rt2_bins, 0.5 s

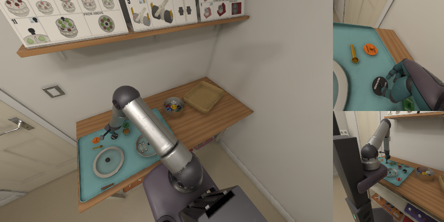R 589 288 910, 0 0 -100, 85 52 0, 13, tips 15 27 124, 15 67 125, 7 43 75, -10 40 66, -21 39 60. Base. Camera 10 118 1705, 56 -31 -77, -48 -88 0

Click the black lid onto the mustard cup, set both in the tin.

0 128 127 119 128 128 128 230 128 131 128 128 124 128 128 128 128 128 128 128 128 128 128 128 128 128
